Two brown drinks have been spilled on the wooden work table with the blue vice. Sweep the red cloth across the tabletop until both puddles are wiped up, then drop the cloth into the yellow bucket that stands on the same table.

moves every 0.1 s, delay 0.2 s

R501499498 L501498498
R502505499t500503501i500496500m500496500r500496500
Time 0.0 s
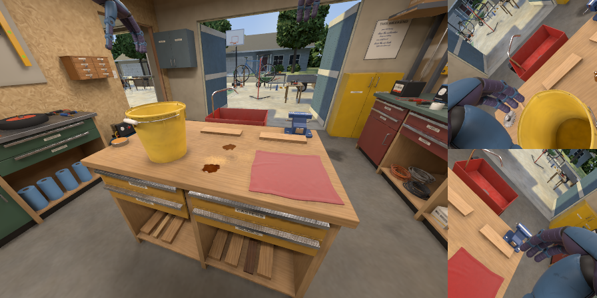C529 R547474364500600500532500595116t515473639i523611642m506611642r489611637e628471268 L417485406500600500468500405116t515527639i523389642m506389642r489388637e348483291

R504516502t500506502i500493500m500493500r500493500
R507529505500499500500t500509502i500490500m500490500r500490500
R509539507500498500500t500510501i500490500m500489500r500490500
R510546508500497500500t500509503i500490500m500489500r500489500
R511549508500497500500t500509501i500490500m500489500r500489500e518523506
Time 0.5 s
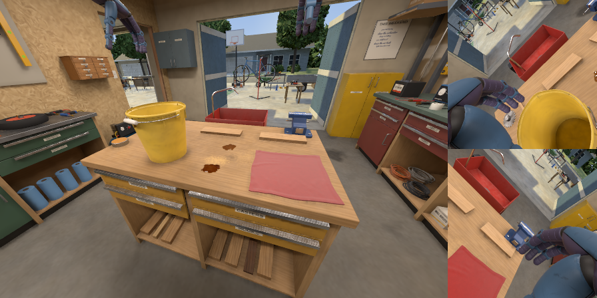C529 R550487367500600500530500595102t515483641i523600642m506600642r490601637e634477270 L417485406500600500468500405116t515527639i523389642m506389642r489388637e348483291

R510550508500497501500t500506500i500495500m500495500r500495500e518523505
R510549508501497501500t500505498i500495500m500496500r500496500
R509549508501496500500t499501501i500499500m500499500
R510551508500496500500t500505503i500493500m500495500
R510551509500496500500t500496500i500499500m500499500e514527508
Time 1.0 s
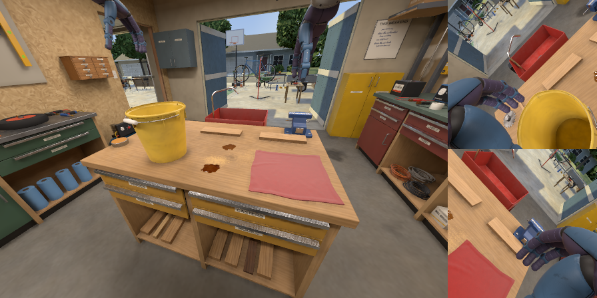C529 R555514372500600500524499597084t515491643i523590642m506590642r490590637e644490272 L417484406500600500468500405116t515527639i523389642m506389642r489388637e347483291

R511550509500495500500t500501498e514526506
R510549508500495501500t500502499i500499500m500500499e513528507
R509550507500496501500t500513502i500493499m500497499e512528507
R510550508500497500500t500502499i500501500m500501500e511528507
R509550508500497500500t500499499i500501500m500501501e509527508
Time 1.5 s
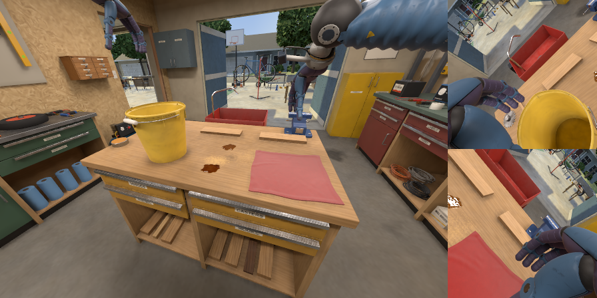C529 R559543377500600500516500599076t515495644i523585642m506587641r490590637e652504275 L417484406500600500468500405116t515527639i523389642m506389642r489388637e347483291

R509550508500497500500t500495497i500505500e509527507
R509550507501497500500i500502500m500501500e508528507
R509551507501498500500e508529507
R509551507e506529508
R508549507500499500500e504526508
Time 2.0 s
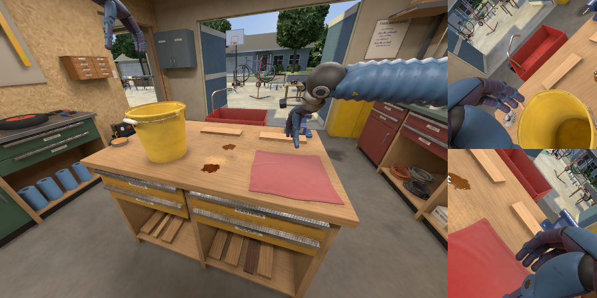C529 R564572383500600500511500599080t515494641i523588642m506589642r490590637e657518278 L417485406500600500468500405116t515527639i523389642m506389642r489388637e347483291

R508548506e503526508
R507539505e502522507
R505530503e502517505
R503516501e500510504
R501506499e499505503
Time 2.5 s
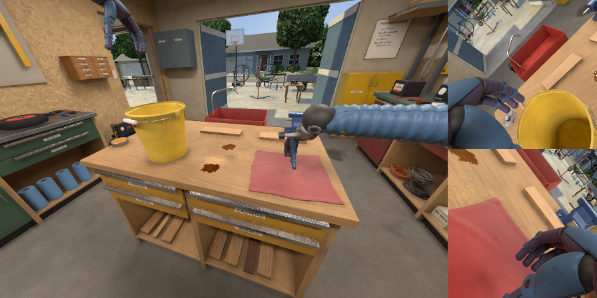C529 R568596386500600500510500600080t515494641i523589642m506589642r490590637e659530281 L417485406500600500468500405116t515527639i523389642m506389642r489388637e347483291

hold
hold
R501497499
hold
hold
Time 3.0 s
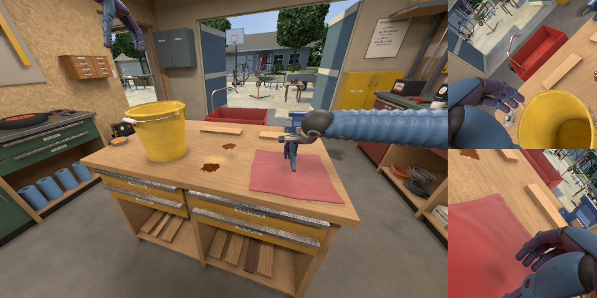C529 R568596386500600500510500600080t515494641i523589642m506589642r490590637e659530280 L417484406500600500468500405116t515527639i523389642m506389642r489388637e347483291

R501497498
hold
hold
hold
R501501499
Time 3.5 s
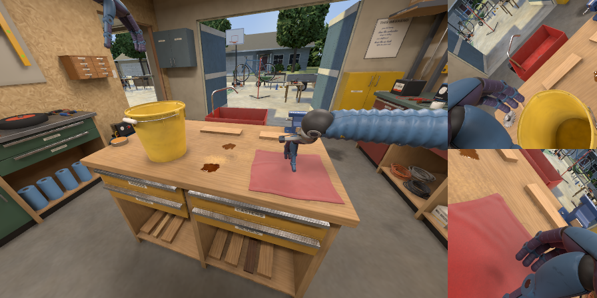C529 R568596386500600500510500600080t515494641i523589642m506589642r490590637e659530280 L417484406500600500468500405116t515527639i523389642m506389642r489388637e347483291

R501505499
R501509499
R501511498
R501510498
R501507499
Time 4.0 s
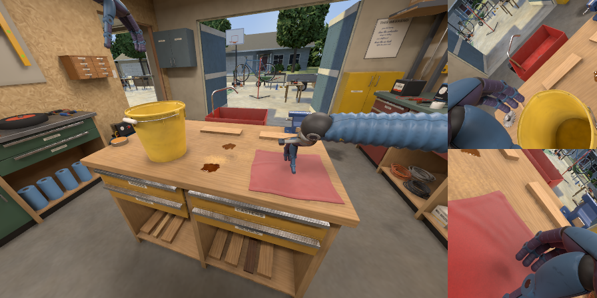C529 R568600386500600500510500600080t515494641i523589642m506589642r490590637e659532281 L417484406500600500468500405116t515527639i523389642m506389642r489388637e347483291

R500504499
R500502499
R500502499
R501502499
hold
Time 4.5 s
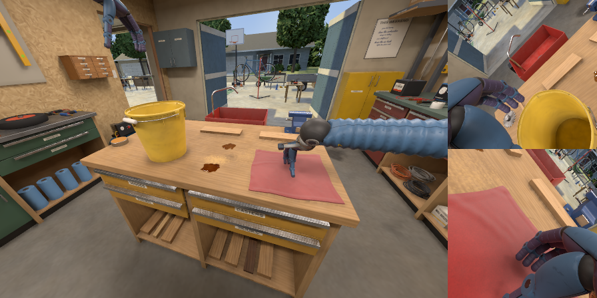C529 R568603386500600500510500600080t515494641i523589642m506589642r490590637e659534281 L417484406500600500468500405116t515527639i523389642m506389642r489388637e347483291

hold
hold
R500499499
R500501499
R501502498
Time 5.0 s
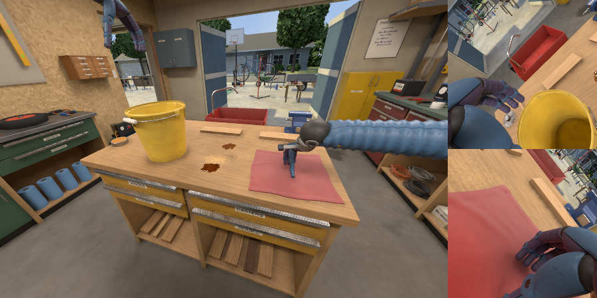C529 R568604386500600500510500600080t515494641i523589642m506589642r490590637e659534281 L417484406500600500468500405116t515527639i523389642m506389642r489388637e347483291

R501502498
R501502499t500503501i500496500m500496500r500496500
R501502499t500505501i500495500m500495500r500495500
Ri500495500r500495500
Rt500505501i500495500m500495500r500495500
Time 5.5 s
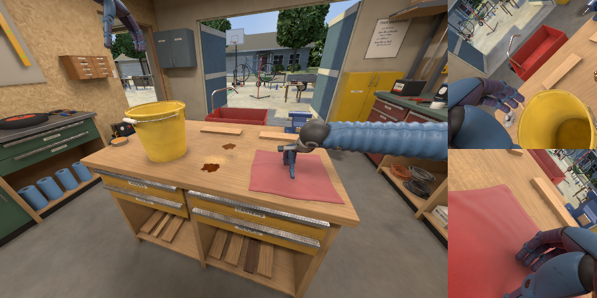C529 R568605386500600501510499600077t515495642i523586642m506587642r490587637e660535282 L417484406500600500468500405116t515527639i523389642m506389642r489388637e347483291

Rt500505501i500495500m500495500r500495500
Rt500505501i500495500r500495500
Rt500505501i500495500m500495500r500495500
Rt500505501i500495500r500495500
Rt500505501m500496501r500495500
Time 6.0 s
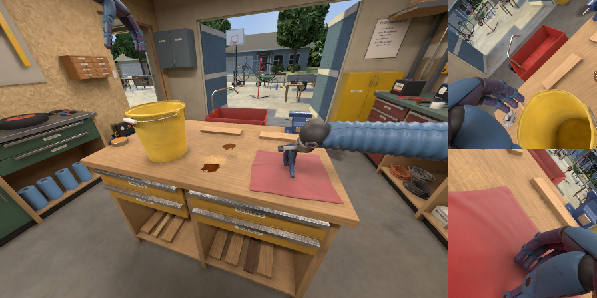C529 R568605386500600500510500600067t515499642i523581642m506581642r490579637e660535282 L417484406500600500468500405116t515527639i523389642m506389642r489388637e347483291

Rt500505501i500495501m500496501r500495500
Rt500505501i500495500m500495500r500495500
Rt500505501i500495500m500495500r500495500
Rt500505501i500494500m500495500r500495500
Rm500495500r500495500
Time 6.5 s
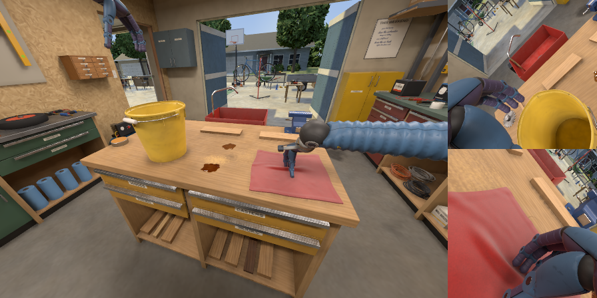C529 R568605386500600500510500600058t514501643i523574642m506574642r490571637e660535282 L417484406500600500468500405116t515527639i523389642m506389642r489388637e347483291

R500501499i500495500m500495500r500495500
Rt501505501i500495500m500495500r500495500
R501502498t501505501i500495500m500495500r500495500
Rt501505501i500495500m500495500r500495500
Ri500495500m500495500r500495500
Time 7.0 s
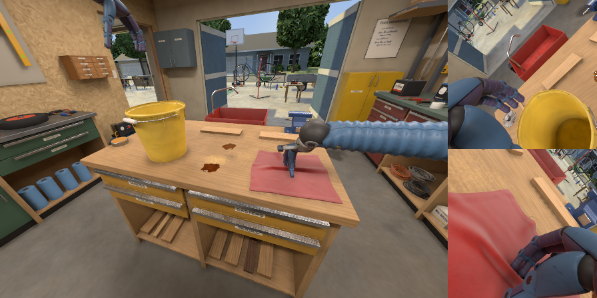C529 R568605386500600500510500600049t514503643i523567642m506567642r490563637e659535282 L417484406500600500468500405116t515527639i523389642m506389642r489388637e347483291

Rt500505501i500495500m500495500r500495500
Ri500495500m500495500r500495500
Ri500495500m500495500r500495500
R501501499t500505501i500495500m500495500r500495500
Ri500495500m500495500r500495500
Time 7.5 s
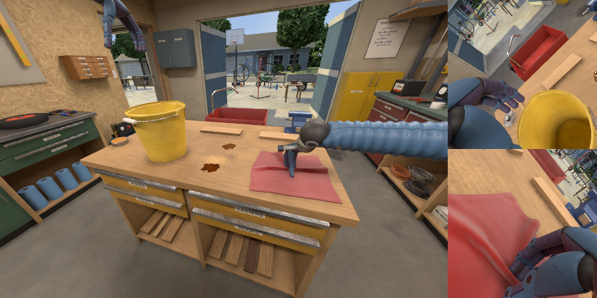C529 R568605386500600500510500600040t514505643i523559642m506559642r490555638e659535282 L417484406500600500468500405116t515527639i523389642m506389642r489388637e347483291

R501502499t500505501i500495500m500495500r500495500
Ri500495500m500495500r500495500
Ri500495500m500495500r500495500
Rt501505500i500495500m500495500r500495500
Ri500495500m500495500r500495500
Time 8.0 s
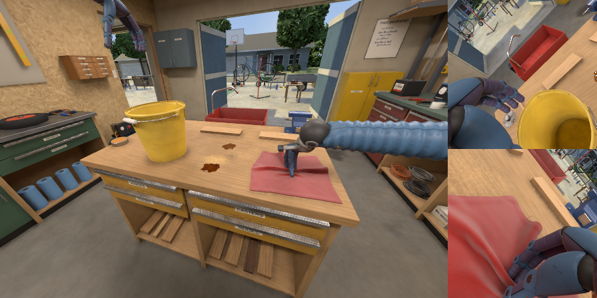C529 R568605386500600500510500600030t514506644i523551642m506552642r490547638e659535282 L417484406500600500468500405116t515527639i523389642m506389642r489388637e347483291

Rt501505501i500495500m500495500
Rt500505501i500495500m500495500
R500502499i500494500m500495500
Rt500501500m500495500
Rt501513501i498495497m500497498
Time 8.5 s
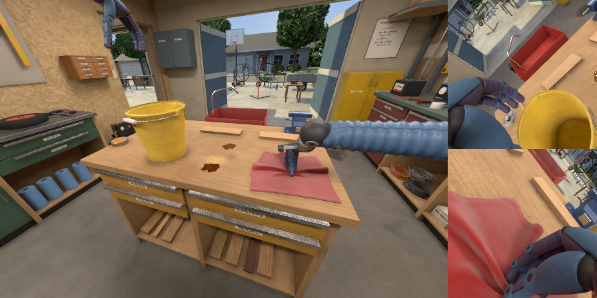C529 R568605386500600500510500600020t514509644i523543642m506544642r490542638e659535282 L417484406500600500468500405116t515527639i523389642m506389642r489388637e347483291

R501501499t502526501i496490493m499495496
Rt502537500i495486491m499493495
R495502499t502534499i496487493m499492496
R484502498t502532499
R470502497501499501500t503532499
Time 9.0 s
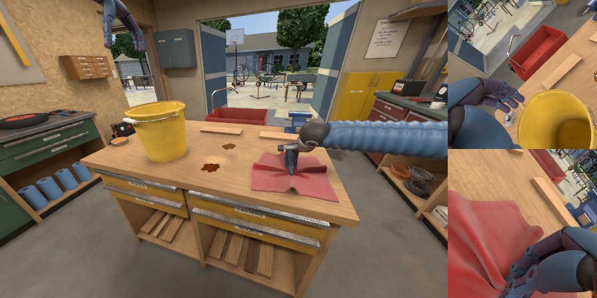C529 R567605386500600500510500600006t513519645i522539640m505541640r490542638e659534282 L417484406500600500468500405116t515527639i523389642m506389642r489388637e347483291

R458502496m501492496
R451502495500499500500
R448503495500498500500
R447502495500497500500t503531498
R448502495501497500500
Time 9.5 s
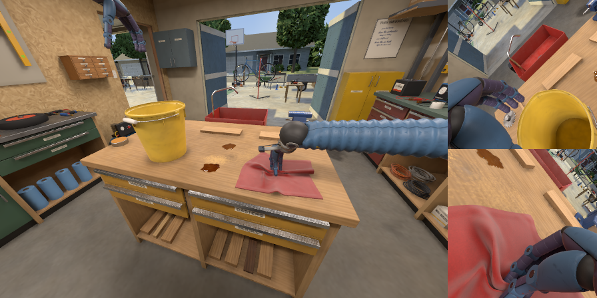C529 R546604385500600500508500600005t513521645i522540641m507541641r490542638e648534294 L417484406500600500468500405116t515527639i523389642m506389642r489388637e347483291

R448502497501497500500
R448502498500497500500
R448502499500497501500
R449502499501497501500
R451502501501497500500
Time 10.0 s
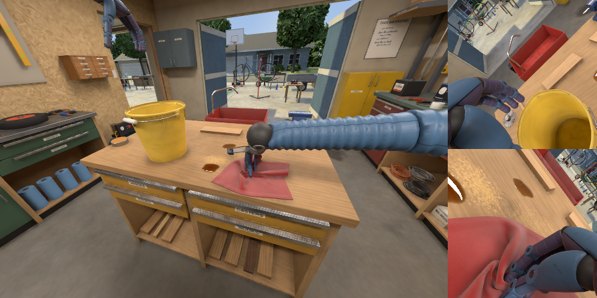C529 R518604384500600500502500600005t513521645i522540641m507541641r490542638e630533309 L417484406500600500468500405116t515527639i523389642m506389642r489388637e348483291

R453502503500496500500
R455502506500496501500
R457501509501497501500
R459501514501497500500
R462502520501496500500
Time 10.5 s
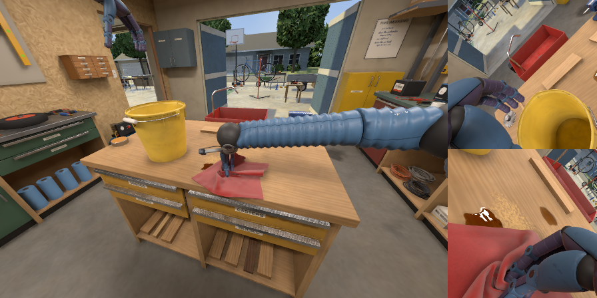C529 R494604387500600499496501600005t514521645i522540641m507541641r490542638e610534320 L417484406500600500468500405116t515527639i523389642m506389642r489388637e348483291

R470501527501496501500
R481501534501497501500
R492502539501498501500
R501501541501498500500
R508501542501497500500
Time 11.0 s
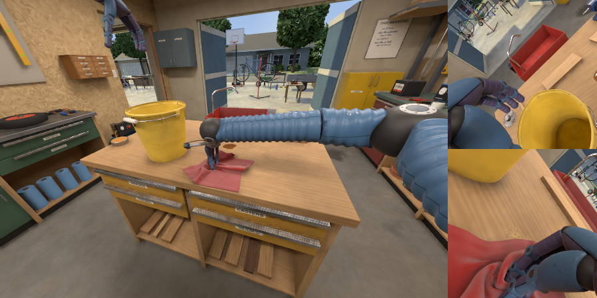C529 R480604403500600499491501600005t514521645i522540641m507541641r490542638e595537326 L418484406500600500468500405116t515527639i523389642m506389642r489388637e348483291

R512502541
R516501540502498501500
R518501540
R521502540
R522502539
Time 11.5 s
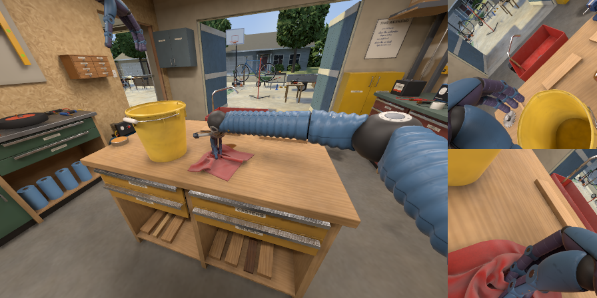C529 R486604426500600499487501599005t514521645i522540641m507541641r490542638e590542328 L418484405500600500468500405116t515527639i523389642m506389642r489388637e348483291

R523502538
R523502537
R523501536
R524501536
R525502536
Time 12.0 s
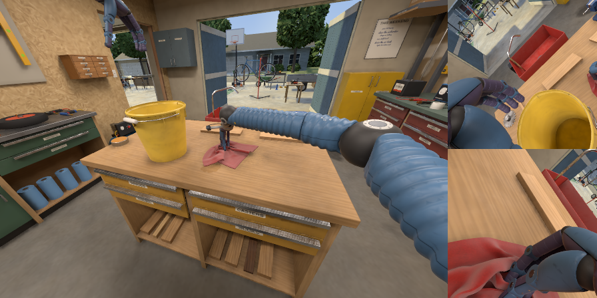C529 R498604446499600499487501599005t514521645i522540641m507541641r490542638e584546330 L418484405500600500468500405116t515527639i523389642m506389642r489388637e348483291

R524501535
R523501528
R520502517
R515501502
R507501484
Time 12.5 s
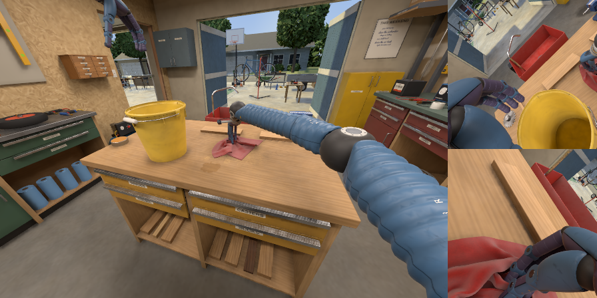C529 R509604462499600499487501599005t514521645i522540641m507541641r490542638e576551331 L418484405500600500468500405116t515527639i523389642m506389642r489388637e349483290

R499502469
R492501460i495485492
R487501457
R483502457
R481502458t502532497i494486492
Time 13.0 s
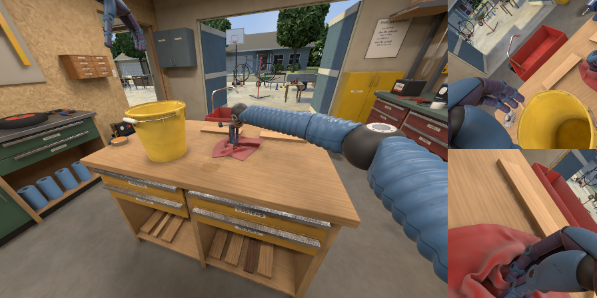C529 R508604448500600501487499599004t514521645i524539641m507541641r490542638e591546328 L418484405500600500468500405116t515527639i523389642m506389642r489388637e348483290

R480502459
R479502459
R477502460
R477502460i496484491
R476502460
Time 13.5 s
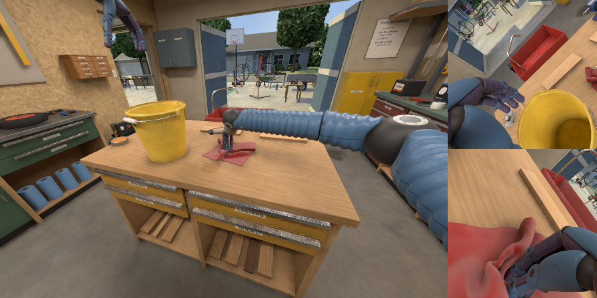C529 R497604427500600501487499599004t513521645i521540642m507541641r490542638e598541325 L417484405500600500468500405116t515527639i523389642m506389642r489388637e348483290

R475502460
R475502460i495485492
R475502461
R475502461
R474502461i496484491
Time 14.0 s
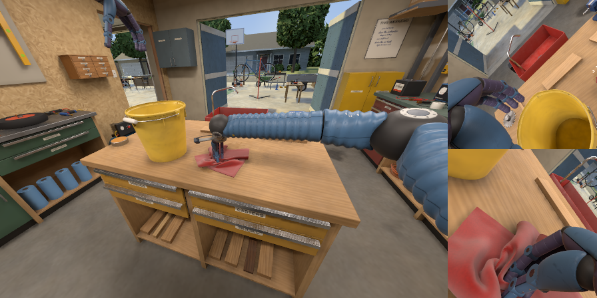C529 R484604407500600501487499599004t513522645i522540642m507541641r490542638e598538325 L417484405500600500468500405116t515527639i523389642m506389642r489388637e348483291

R475502461
R478502464
R482502469i496484491
R487502478
R494502488
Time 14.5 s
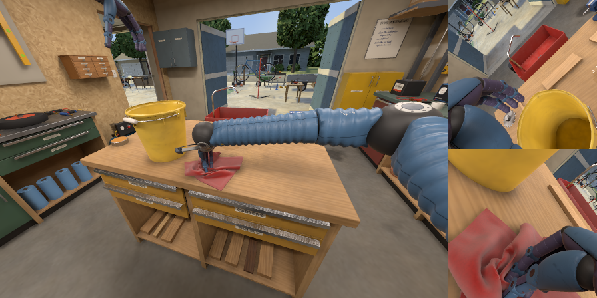C529 R472604389499600501487499599004t513522645i521540642m507541641r490542638e594535326 L418484405500600500468500405116t515527639i523389642m506389642r489388637e348483291

Ri495485491
hold
hold
hold
R500491498500499500500 L498497497
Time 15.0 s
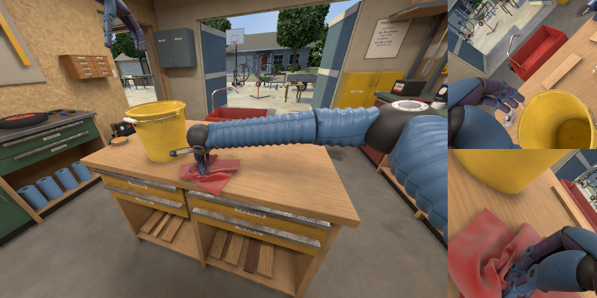C529 R471604387500600500487499599004t513522645i521540642m507541641r490542638e593534326 L418484405500600500468500405116t515527639i523389642m506389642r489388637e348483291

R500478499501499500500 L494497495
R500462499503498501500i496484491 L489496491
R499452499505497502500 L484494488
R499446499506496503500 L480493486
R499445499506495504500i495485491 L478494486
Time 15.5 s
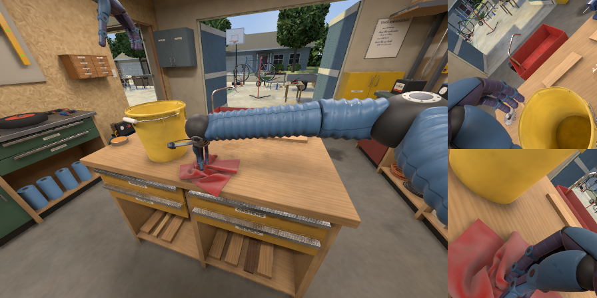C529 R470590387498600504484495599004t514522645i523540642m507541642r490542638e595527324 L413483403500600500468500405116t515527639i523389642m506389642r489388637e345485288

R500445499507495504500 L478494486
R501446499508494504500 L478494486
R500445498510493505500 L479494487
R500445499510493505500 L482495489
R500445499511493505500 L488496491
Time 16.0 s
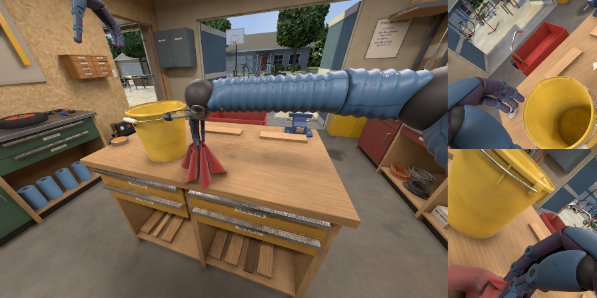C529 R469561388489598518475480595004t514522645i522541642m507542642r490542638e601517318 L400481396500600500468500405116t515527639i523389642m506389642r489388637e339491284

R501445499511492506500 L492496493
R502445498511492506500
R501446498512492506500 L500498498
R500447499512492506500
R499447500512492507500
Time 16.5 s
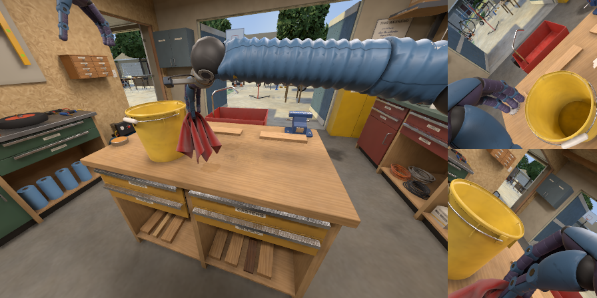C529 R469532389476590535465458584004t514523645i522541642m507542642r490542638e608510313 L396480394500600500468500405116t515527639i523389642m506389642r489388637e337493283

R496447503512492507500
R494448506512491506500t502531497m498490494
R489450510511492506500i495483490
R485454514511493506500e483497507
R478459520511493506500
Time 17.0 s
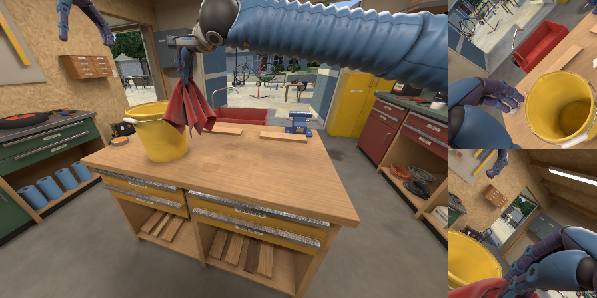C529 R464503393460578548459438567004t515523644i522542643m505542643r490542638e609508312 L396480394500600500468500405116t515527639i523389642m506389642r489388637e337493283

R473465524510493505500
R469475529509494505500
R467481532509494505500
R465488534508495504500
R464493534507497504500e452493509
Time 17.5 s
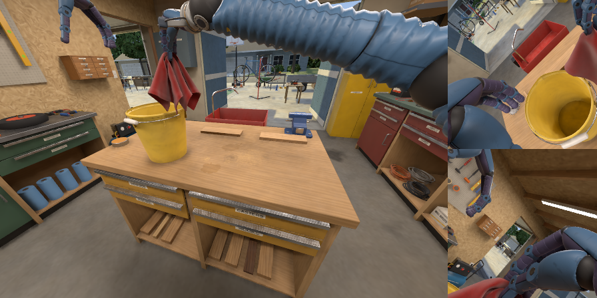C529 R448487408448565555458424550004t515524644i523542643m505542643r490542638e593509318 L396481394500600500468500405116t515527639i523389642m506389642r489388637e337494283

R462498534505497503500e448477500
R463499533504498502500e443477498
R464500533e438488500
R467502531502500501500e437495501
R474501525e445502502
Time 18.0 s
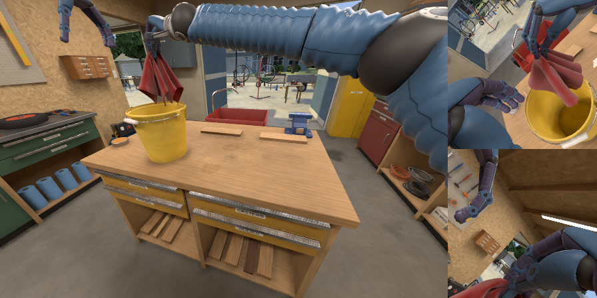C529 R427486428442559557458419542004t515524644i523542643m505542643r490542638e567499318 L396481394500600500468500405116t515527639i523389642m506389642r489388637e337493283

R482499517e457512505
R492498508
hold
hold
hold
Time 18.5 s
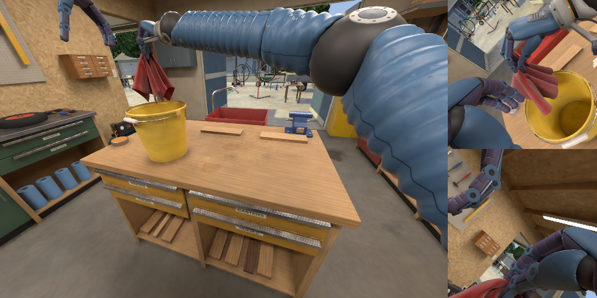C529 R419486436442558557459419541004t515524644i523542643m505542643r490542638e552500318 L397480394500600500468500405116t515527639i523389642m506389642r489388637e338493282

hold
hold
L501497498
hold
hold
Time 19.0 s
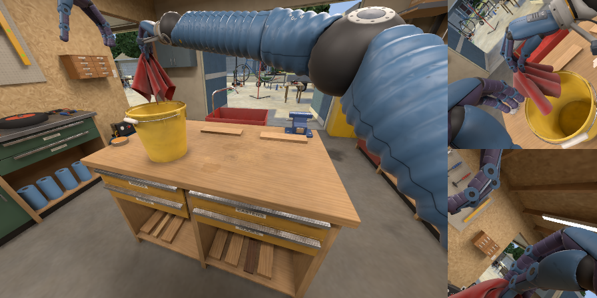C529 R418487436442558557459419541004t515524644i523542643m505542643r490542638e551500318 L397480394500600500468500405116t515527639i523389642m506389642r489388637e338493282

R501498496
hold
hold
hold
hold
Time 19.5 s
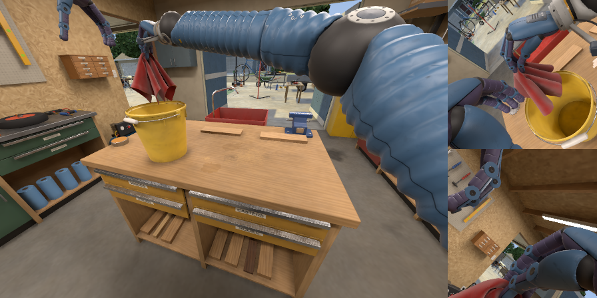C529 R418486436442558557459419541004t515524644i523542643m505542643r490542638e551500318 L397480393500600500468500405116t515527639i523389642m506389642r489388637e338493282

hold
hold
hold
hold
hold
